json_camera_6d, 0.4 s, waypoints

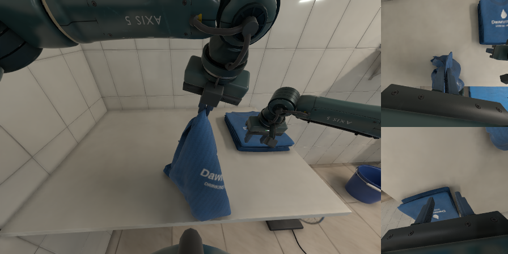R 251 50 534, 2 56 83, -100 -5 6, 50. L 35 -43 340, -12 44 89, 96 28 -1, 5. Base. Head 0 36. Camera 1321, 0 -81 -59
{"right": {"position": [0.251, 0.050, 0.534], "rotation": [-0.070, 0.828, -0.556, -0.997, -0.045, 0.057], "gripper": 0.050}, "left": {"position": [0.035, -0.043, 0.340], "rotation": [0.256, -0.850, 0.460, 0.959, 0.283, -0.011], "gripper": 0.005}, "base": [0.000, 0.000, 0.000], "head": [0.001, 0.629]}

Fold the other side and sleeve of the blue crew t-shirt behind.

{"right": {"position": [0.251, 0.050, 0.534], "rotation": [-0.070, 0.828, -0.556, -0.997, -0.045, 0.057], "gripper": 0.050}, "left": {"position": [0.011, -0.032, 0.366], "rotation": [0.244, -0.830, 0.501, 0.958, 0.285, 0.007], "gripper": 0.003}, "base": [0.000, 0.000, 0.000], "head": [0.003, 0.629]}
